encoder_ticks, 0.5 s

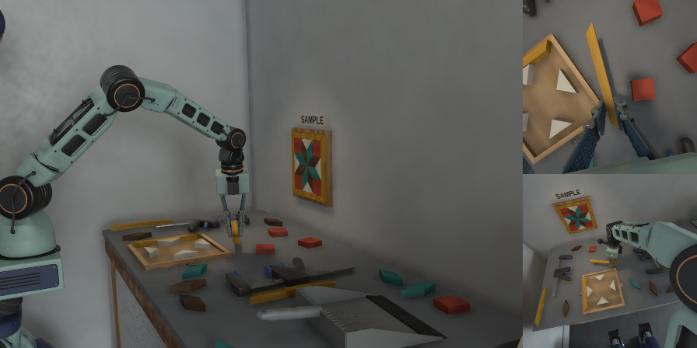R joints 28 42 39 88 -20 55 -56, 597 27 77, 7 15 -99, 94 -35 1, 18. Torso joints 307. Base. Camera 12 -1453 472, 41 90 -14, 91 -42 -3
2365,2523,2496,3049,1816,2668,1416,18,307,0,0,2048

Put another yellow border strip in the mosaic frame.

2376,2516,2558,3129,1793,2657,1268,10,307,0,0,2048
